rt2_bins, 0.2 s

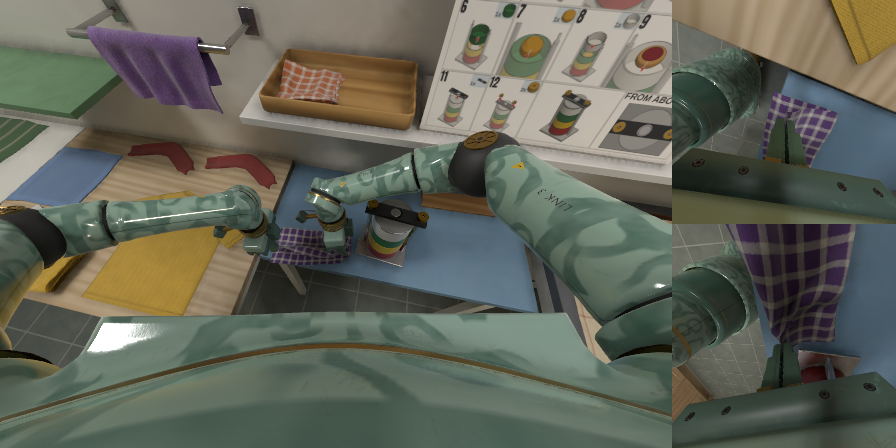R 353 -19 61, -20 -19 -96, 98 -4 -19, 2. L 359 177 67, -1 -11 -99, 100 -8 0, 2. Base. Camera 105 0 662, 48 0 -88, -1 -100 0

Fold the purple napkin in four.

0 132 128 133 128 119 126 255 131 127 132 128 128 128 255 128 128 128
